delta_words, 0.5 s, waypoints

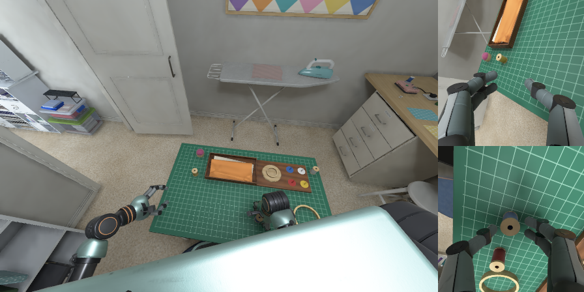R 196 756 149, 0 100 0, -21 0 98, 46, tips 0 -32 146, 12 31 147, -12 31 147. L -243 653 214, 47 64 61, 16 62 -77, 46, tips 0 32 146, 12 -31 147, -12 -31 147. Base. Head -12 53. Camera 1587, 0 80 60, 100 0 0

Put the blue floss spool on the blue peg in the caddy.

R down 17 near 1 tipaway 0 close 1t500502500i500498500m500498500 L right 0 open 1t500501500i500499500m500500500 B500500500 E501500
